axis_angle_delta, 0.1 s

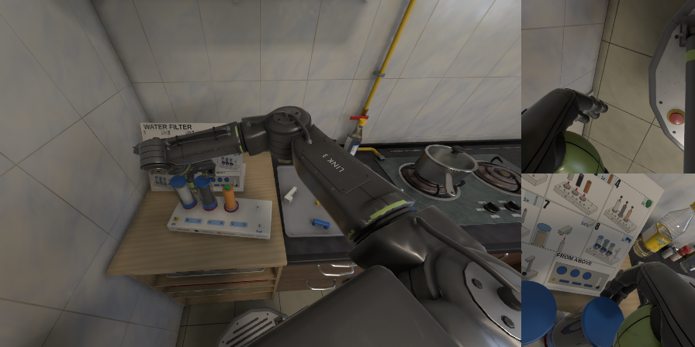R 546 -25 1003, 0 -2 -100, 63 -78 2, 58, tips 15 6 125, 24 79 126, 7 80 126, -10 43 56, -22 42 51. L 28 257 487, -76 -24 -61, -39 -59 71, 96, tips 15 12 123, 21 -106 124, 4 -106 125, -13 -107 122, -28 -104 102. Base. Head -25 45. Camera 96 -32 1446, 64 -30 -71, -42 -91 0

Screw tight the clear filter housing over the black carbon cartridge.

right position: 0.1 0.0 -0.1; rotation: -0.01 0.03 1.00 25.6; gripper: 6.3; thumb: 0.0 0.2 -0.1; index: 0.0 0.6 -0.1; middle: 0.0 0.5 -0.1; ring: 0.0 -0.2 0.6; little: 0.0 -0.2 0.5
left position: 0.0 0.0 0.0; rotation: 0.96 0.12 0.24 0.1
base: 0.0 0.0 0.0
head: 0.1 0.0
